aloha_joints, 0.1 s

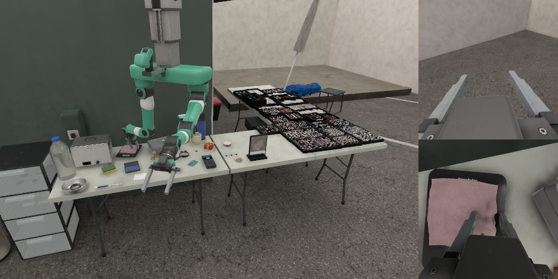R joints 99 -3 93 161 81 -117, -124 -479 785, -35 -12 -93, -33 94 0, 43. L joints 12 68 40 0 -38 0, 739 357 1221, 92 20 -34, 21 -98 0, 80. Torso joints 351. Base. Camera 1340 829 1814, -82 -34 -46, -38 92 0
[0.209, 1.184, 0.703, -0.001, -0.667, 0.000, 1.00, 1.725, -0.052, 1.632, 2.802, 1.405, -2.035, 0.54, 0.351, 0.000, 0.000, 0.000]

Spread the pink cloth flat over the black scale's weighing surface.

[0.209, 1.184, 0.703, -0.001, -0.667, 0.000, 1.00, 1.710, -0.034, 1.666, 2.784, 1.486, -1.975, 0.75, 0.351, 0.000, 0.000, 0.000]
